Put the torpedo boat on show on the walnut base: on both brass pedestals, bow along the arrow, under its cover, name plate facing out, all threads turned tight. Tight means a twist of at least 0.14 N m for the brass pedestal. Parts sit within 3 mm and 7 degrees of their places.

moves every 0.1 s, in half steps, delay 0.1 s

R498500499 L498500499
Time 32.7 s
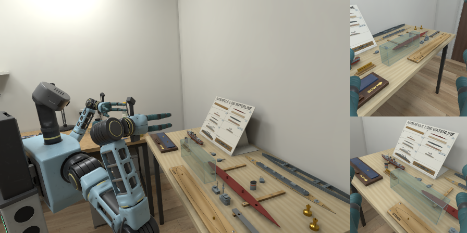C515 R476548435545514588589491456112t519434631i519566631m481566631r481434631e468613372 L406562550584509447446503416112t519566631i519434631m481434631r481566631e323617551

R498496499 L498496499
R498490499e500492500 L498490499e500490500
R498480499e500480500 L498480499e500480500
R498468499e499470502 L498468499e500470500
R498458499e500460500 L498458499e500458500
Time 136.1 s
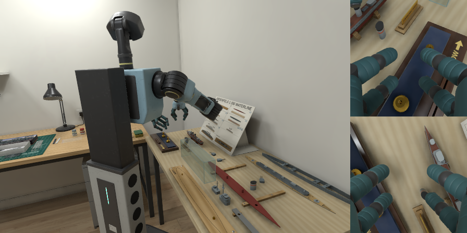C515 R506585586500591542600501499039t519472631i519527631m481528631r481473631e547557498 L478602577555561443428500430023t519520631i519480631m481480631r481520631e385571569

R629424495553454505500 L622508373505552503500
R617430496550460508500 L613512380505550503500
R603438498544464509500 L604516390504544501500
R579452500535474507500 L583514412504534501500
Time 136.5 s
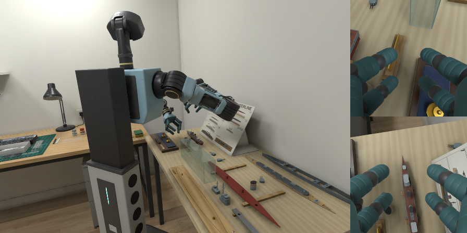C515 R526573586483575564597501524039t519472631i519527631m481528631r481472631e558551479 L498604557535563431411499454023t519520631i519480631m481480631r481520631e409570568

R556464500524482506500 L560512435502526499500
R531480500 L534506462502516499500
R513490501507496502500 L512502482
L500500494
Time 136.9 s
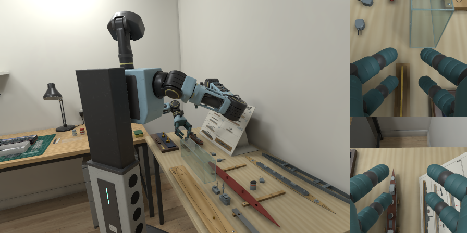C515 R535567586474565572594500534039t519472631i519527631m481528631r481472631e560549473 L508606546524564427405500468023t519520631i519480631m481480631r481520631e421568565

hold
hold
hold
hold
R496500499
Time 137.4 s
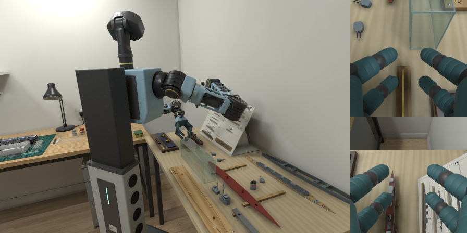C515 R536567587473564572594500534039t519472631i519527631m481528631r481472631e560549473 L508606546524564427405500469023t519520631i519480631m481480631r481520631e421568565

R491500498
hold
hold
hold
hold
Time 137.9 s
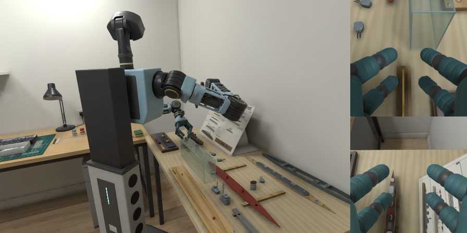C515 R535567586473564572594500535039t519472631i519527631m481528631r481472631e560550473 L508606546524564427405500469023t519520631i519480631m481480631r481520631e421568565

L500520508500496500500t500498499i500503499m500504499r500497499
L504540515t500493498i500509497m500510497r500491497
L505556517500494500500t500497499i500505499m500505499r500495499
L504556514t500493498i500510497m500510496r500490497
L500548506t500503501i500496501m500496501r500504501
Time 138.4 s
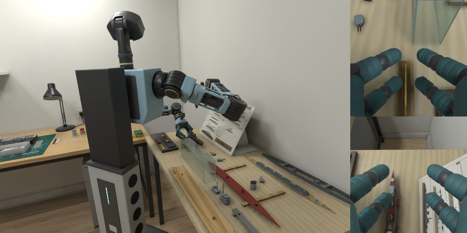C515 R535567586473564572594500534039t519472631i519527631m481528631r481472631e560550473 L509612548526564427406500466013t519516630i519486630m481486630r481514630e423568564

L499536502i500495502r500505502
L496522501
hold
hold
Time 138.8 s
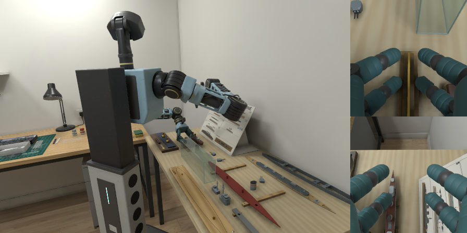C515 R535567586473564572594500534039t519472631i519527631m481528631r481472631e560550473 L509618549526564428406500466019t519518631i519483631m481483631r481517631e424568562

L498500499
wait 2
Lt500496500i500505500m500504500r500495500
hold
Lt500495500i500506500m500504500r500494500
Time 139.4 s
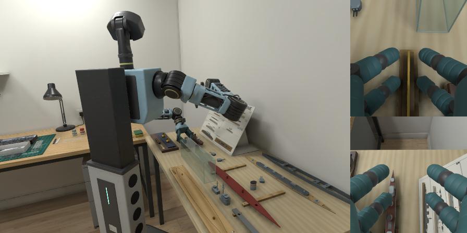C515 R535567586473564572594500534039t519472631i519527631m481528631r481472631e560550473 L509618549526564428406500466016t519517631i519484631m481484631r481516631e424568562

Lt500495500i500506500m500504500r500494500
Lt500495500i500505500m500504500r500494500
Lt500495500i500506500m500504500r500494500
Lt500495500i500506500m500504500r500494500
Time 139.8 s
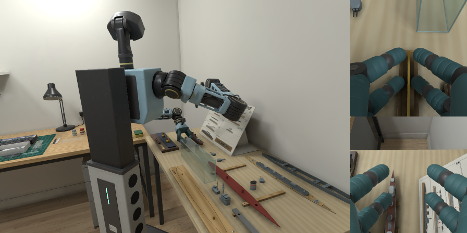C515 R535567586473564572594500534039t519472631i519527631m481528631r481472631e560550473 L509618549526564428406500466004t519510631i519491631m481489631r481509631e424568562

Lt500495500m500504500
L493484498502500499500t500497500i500501499m500500501r500498499
L485460498503500497500t500496498i500509496m500508497r500491496e473500517
L464436497504498493500t500498498i500506497m500505498r500494497e437510527
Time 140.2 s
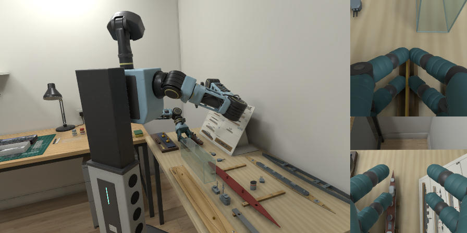C515 R535567586473564572594500534039t519472631i519527631m481528631r481472631e560550473 L509618549526564428406500466000t519507631i519493632m481490632r481507632e423568562

L431420495509498487500
R496498499 L399416491512498482500m500504498
L374418492515498478500
L360434501516500475500
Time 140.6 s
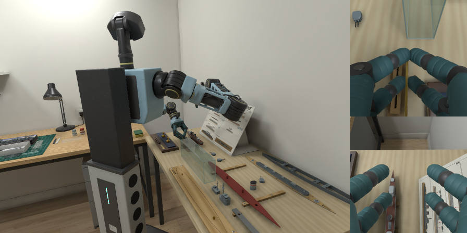C515 R535567587473564572594500535039t519472631i519527631m481528631r481472631e560550473 L498605548532567433407509464000t519507631i519495631m481490631r481505631e402572568

L354460517518500475500
L358488541517500477500
L369510569517500477500
L384530588517500479500t500498499i500504498
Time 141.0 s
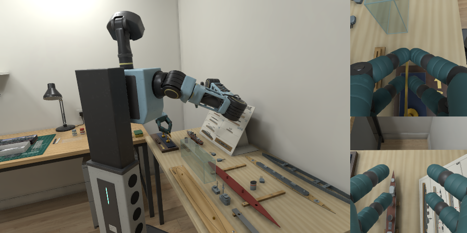C515 R535567586473564572594500535039t519472631i519527631m481528631r481472631e560550473 L478599551542568440410524465000t519507631i519495631m481490631r481505631e381571567

L399544595517500479500
L418554583516498481500
L440556563511498487500t500498499
L463546539508500492500i500503498
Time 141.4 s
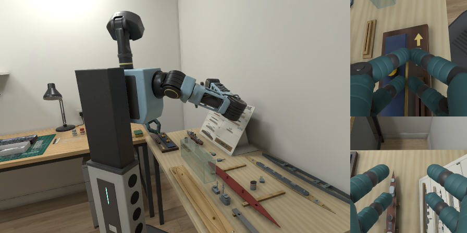C515 R535567587473564572594500535039t519472631i519527631m481528631r481472631e560550473 L459606567551567447414540467000t519508630i519495631m481490631r481505631e361565563

L482528519
L493512506502500499500
L498502501
hold
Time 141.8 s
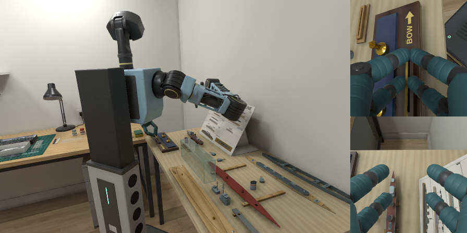C515 R535567587473564572594500534039t519472631i519527631m481528631r481472631e560550473 L456611571553567448415542469000t519508630i519494630m481490631r481505631e360565563

hold
hold
L499498498
hold
L501496498
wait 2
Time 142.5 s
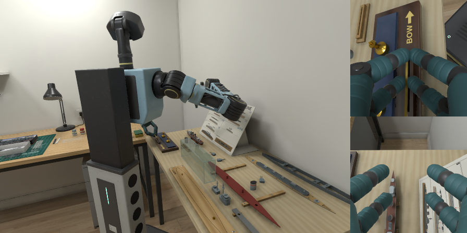C515 R535567587473564572594500534039t519472631i519527631m481528631r481472631e560550473 L456610570553567448415542468000t519508630i519494630m481490631r481505631e360565563

hold
L499508498
L500516500499498498500
L500518500
L502516501
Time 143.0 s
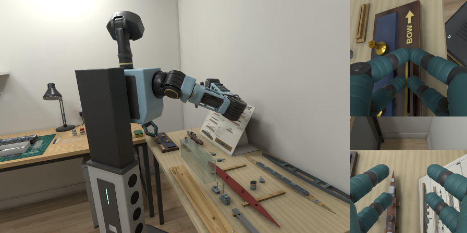C515 R535567587473564572594500534039t519472631i519527631m481528631r481472631e560550473 L457612570553567448415542468000t519508630i519494630m481490631r481505631e361566562

L502510499501500502500
L502506499500500506500
L506502500492500517500
L511498501485502529500
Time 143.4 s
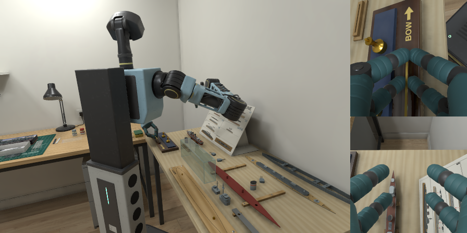C515 R535567587473564572594500534039t519472631i519527631m481528631r481472631e560550473 L457614571552568448415541467000t519508630i519494630m481490631r481505631e362567563

L515498502479502537500
L518498506476502541500
L517502508473502540500
L515504509472502534500
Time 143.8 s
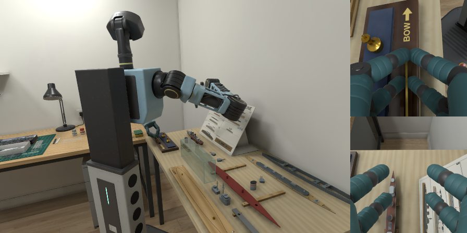C515 R535567587473564572594500534039t519472631i519527631m481528631r481472631e560550473 L459614571538570439408519464000t519508630i519494630m481490631r481505631e373568568

L510506508475502523500
L503506505481502513500
L501506502
L498504501
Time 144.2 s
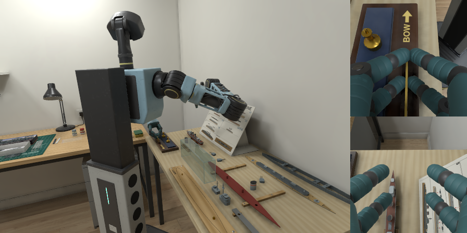C515 R535567587473564572594500534039t519472631i519527631m481528631r481472631e560550473 L461615573528565429407501464000t519508630i519494630m481490631r481505631e382568571

hold
L498502501500500500500
hold
hold
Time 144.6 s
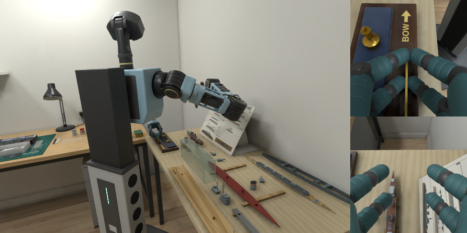C515 R535567586473564572594500534039t519472631i519527631m481528631r481472631e560550473 L461615573527564429407500464000t519508630i519494630m481490631r481505631e382568571

hold
Lr500496498
Lt500500499i500501500m500503499r500498499
Lt500502500i500498500m500501499r500502499
Lt500503501i500495501m500500499r500504500
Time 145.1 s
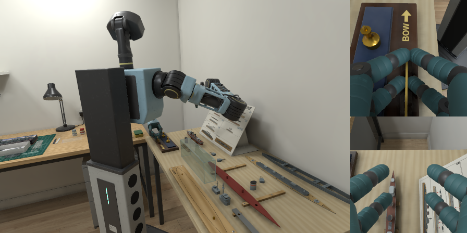C515 R535567587473564572594500534039t519472631i519527631m481528631r481472631e560550473 L461615573527564429407500464000t519508630i519494631m481490631r481506631e382568571

Lm500499500r500504500
Lm500500501r500503500
Lt500504500i500495500m500496500r500506500
hold
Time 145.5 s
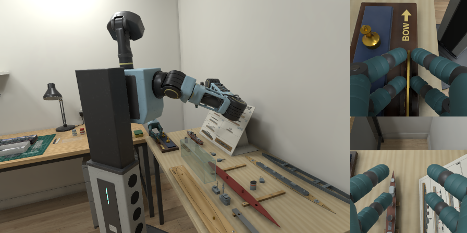C515 R535567587473564572594500534039t519472631i519527631m481528631r481472631e560550473 L461616573527564429407500464004t519510631i519490631m481489631r481509631e382568571

Lm500497500r500503500
hold
L499498498
L499490498
L499482498t500504500i500496500m500496500r500504500
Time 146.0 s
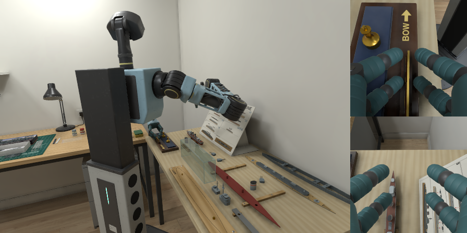C515 R535567587473564572594500534039t519472631i519527631m481528631r481472631e560550473 L461616573527564429407500464012t519514631i519486631m481486631r481514631e382568571

L498472499
L498466499
L498472499r500502500
hold
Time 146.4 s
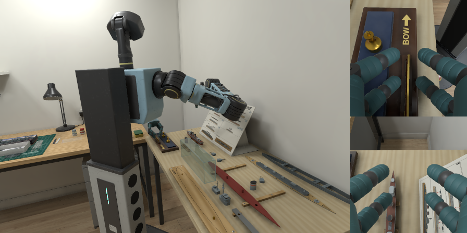C515 R535567587473564572594500534039t519472631i519527631m481528631r481472631e560550473 L461611573528565429407500464019t519518631i519483631m481483631r481517631e381567572

hold
hold
hold
R491514496488500495500t500499500i500502500m500502500r500498500 L491484515500476500500t500510500i500490500m500490500r500510500
R482532494475500490500 L482468534500452500500
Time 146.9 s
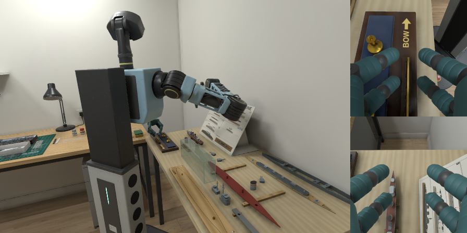C515 R535567587473564572594500534039t519472631i519527631m481528631r481472631e560550473 L461610573527564429407500464019t519518631i519482631m481482631r481518631e381567572

R475548492463500487500 L474456550500432500500
R471554491459500484500t500499500 L469454556500424500500
R470558489456500482500 L468458560499422498500m500498500e402468472
R470558489456500482500 L469462564499420498500
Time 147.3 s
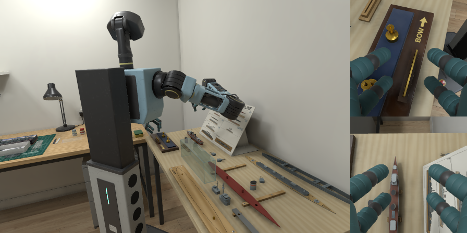C515 R532574585477577560594500535042t519471631i519529631m481529631r481471631e559550479 L458604580548565441422500437038t519528631i519473631m481473631r481527631e369565569

R472560489454500483500 L468470566498420499500
R471560491454500483500 L468476568498420501500
R471560491454502483500 L468480568500420500500
R471560491454502483500 L468480568500420500500
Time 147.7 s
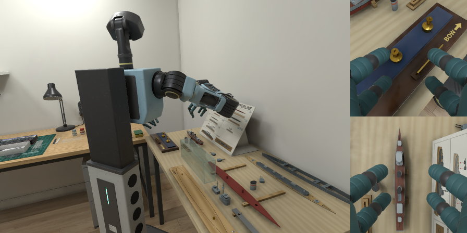C515 R527586583487593535594500535042t519471631i519529631m481530631r481471631e554550493 L453599593571565472464500407039t519528631i519472631m481472631r481528631e351557562

R472560489456502482500 L470476566502420499500
R472556489457500484500 L472472565500422500500
R477550490463500485500 L476470558501426498500
R481538492470500489500 L482472548501436498500
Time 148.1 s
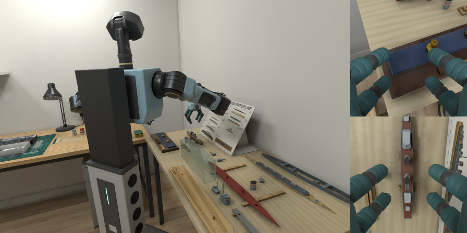C515 R523595582495599514594500534042t519471631i519529631m481530631r481471631e549551502 L448596604576565502503500400039t519528631i519472631m481472631r481528631e344550560

R488524495481500492500 L488478532501458498500
L493488514499478498500
hold
hold
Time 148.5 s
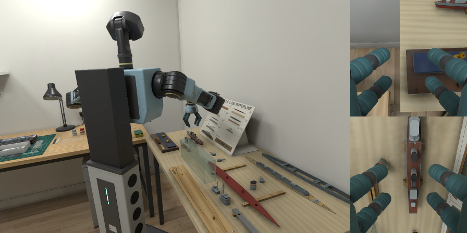C515 R520600581500600500594500534042t519471631i519529631m481530631r481471631e544551508 L446592612573564524532500405039t519528631i519472631m481472631r481528631e341545559

L501498498
R499500498
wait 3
R503500495
hold
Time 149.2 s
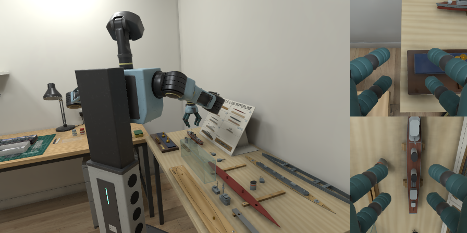C515 R520600581500600500594500534042t519471631i519529631m481530631r481471631e544551508 L446592612573564524532500405039t519528631i519472631m481472631r481528631e341545559

hold
hold
R501498498
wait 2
R504524501i500501500r500499500
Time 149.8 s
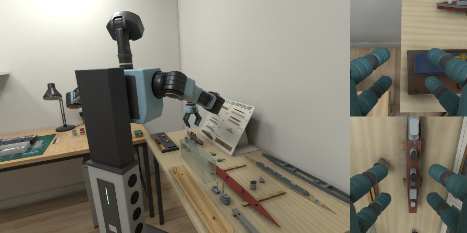C515 R520600581500600500594500534042t519471631i519529631m481530631r481471631e544551508 L446592612573564524532500405039t519528631i519472631m481472631r481528631e341545559

R509550504
R510570506e488514501
R509576504
R507574502
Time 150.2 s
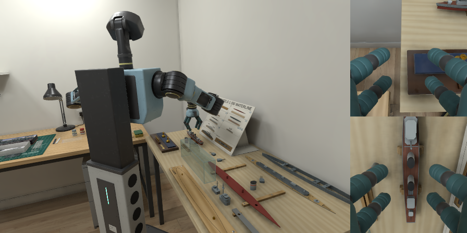C515 R522608582500600500594500534043t519471631i519530631m481530631r481470631e543552508 L446592612573564524532500405039t519528631i519472631m481472631r481528631e341545559

R504568499
R501554498
R499542496
R499526496
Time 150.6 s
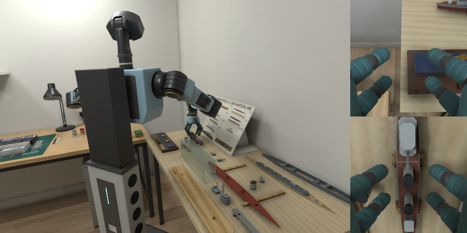C515 R522620582500600500594500534043t519471631i519530631m481530631r481470631e540556508 L446592612573564524532500405039t519528631i519472631m481472631r481528631e341545559

R501512498
hold
hold
hold
Rt500506500i500494500m500494500r500506500
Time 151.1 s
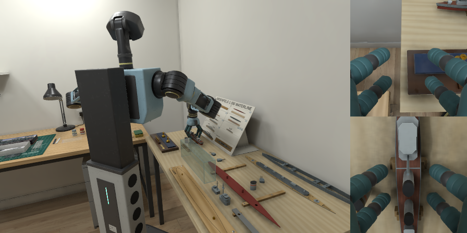C515 R522622582500600500594500534043t519471631i519530631m481530631r481470631e540557508 L446592612573564524532500405039t519528631i519472631m481472631r481528631e341545559

Rt500512500i500488500m500488500r500512500
Ri500488500m500488500r500512500
Rt500503499i500496499m500495499r500505499
Rt500507498i500489497m500489497r500511497
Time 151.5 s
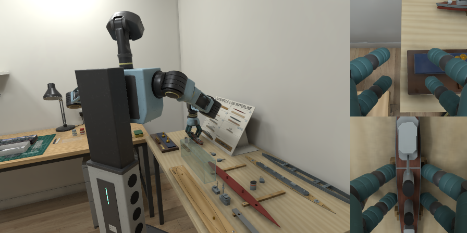C515 R522622582500600500594500534023t519481631i519520631m481519631r481480631e540557508 L446592612573564524532500405039t519528631i519472631m481472631r481528631e341545559

Rt500512496i500483494m500483494r500517494
R499494498500498500500t500513496i500481493m500481493r500519493
R497470497500492500500
R491444496500478500500
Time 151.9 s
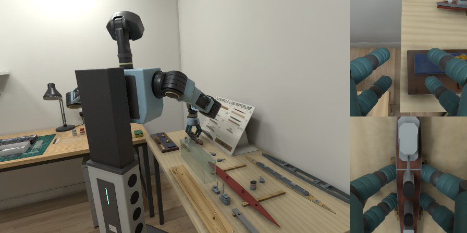C515 R522621582500600500594500534018t519483630i519518630m481517630r481482630e540557508 L446592612573564524532500405039t519528631i519472631m481472631r481528631e341545559

R476430494500440500500
R459430492500400500500
R446436491500372500500e510466516
R442440490500360500500e507464519
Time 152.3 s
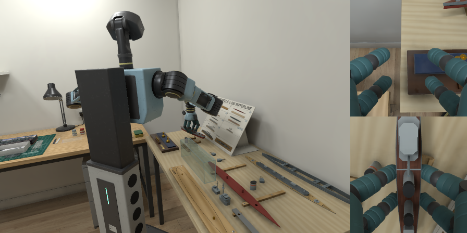C515 R517610581500600500569499573018t519483630i519518630m481517630r481482630e542552509 L446592612573564524532500405039t519528631i519472631m481472631r481528631e341545559

R439448487498356501500e504464522
R434456486498356501500
R428466486498356501500
R424476487500356500500
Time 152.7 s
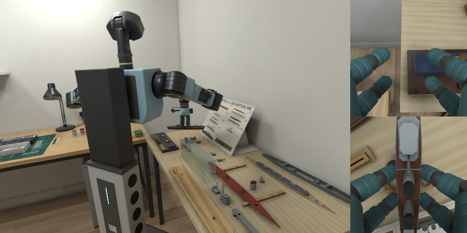C515 R506602579500600500493500600018t519483630i519518630m481517630r481482630e543547512 L446592612573564524532500405039t519528631i519472631m481472631r481528631e341545559

R420486486500356500500
R420494486498356501500
R417498484498356501500e473484532
R417502484498356501500e469484533
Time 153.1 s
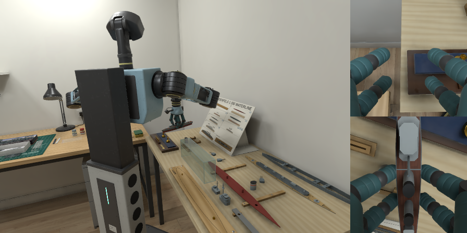C515 R492600578500600500422500563018t519483630i519518630m481517630r481482630e539545517 L446592612573564524532500405039t519528631i519472631m481472631r481528631e341545559

R417504484501356502500e467486531
R419508484501360502500e464490530
R431520487501380502500
R448528489500408500500
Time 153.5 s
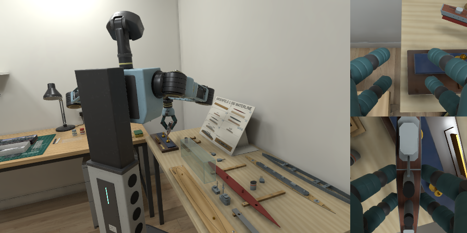C515 R479602576500600500401500488018t519483630i519518630m481517630r481482630e533543521 L446592612573564524532500405039t519528631i519472631m481472631r481528631e341545559

R469526494500444500500
R486514495
hold
hold
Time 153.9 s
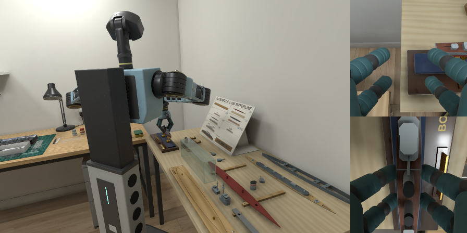C515 R475606575500600500407500464018t519483630i519518630m481517630r481482630e531544523 L446592612573564524532500405039t519528631i519472631m481472631r481528631e341545559

hold
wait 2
R497504513
R492508525502500501500
R491512527502498501500
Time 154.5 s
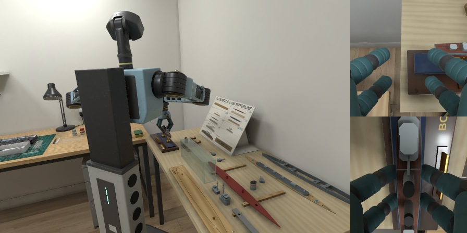C515 R475606576500600500406500465018t519483630i519518630m481517630r481482630e531544523 L446592612573564524532500405039t519528631i519472631m481472631r481528631e341545559

R492512519
R498514507
R500514500
R501516498
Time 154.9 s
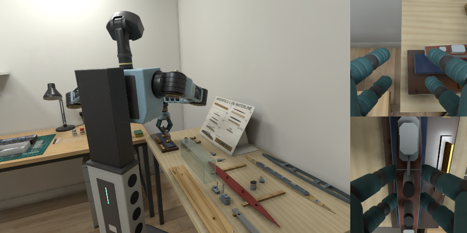C515 R474608579499600500407500464018t519483630i519518630m481517630r481482630e527545524 L446592612573564524532500405039t519528631i519472631m481472631r481528631e341545559

R501516498
R501512496
hold
hold
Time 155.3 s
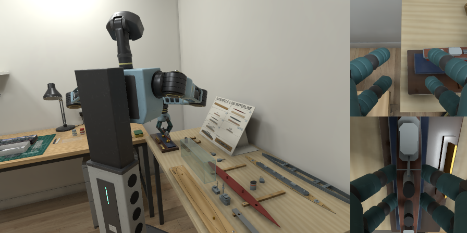C515 R473611580499600501407500464018t519483630i519518630m481517630r481482630e527546524 L446592612573564524532500405039t519528631i519472631m481472631r481528631e341545559

R501500496 L501498496
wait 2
Rt500506498i500491497m500491497r500509497
Rt500501500i500501500m500501500r500501500
Rt500498500i500502500m500502500r500498500
Rt500496500i500504500m500504500r500496500
Rt500489500i500510500m500510500r500489500
